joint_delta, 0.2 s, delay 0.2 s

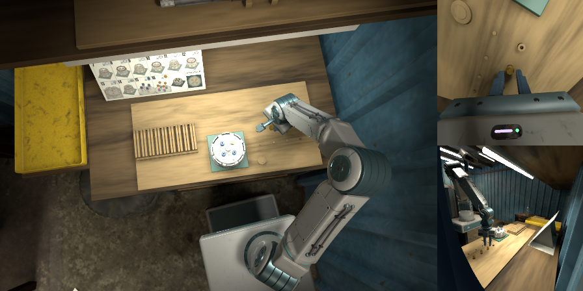R joints 44 42 33 110 -36 39 -104, 513 -155 58, -1 0 -100, 90 43 -1, 24. Torso joints 565. Base. Camera 284 122 1128, 18 -5 -98, -23 -97 0

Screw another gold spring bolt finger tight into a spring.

R487514484502490481520500 B500500500
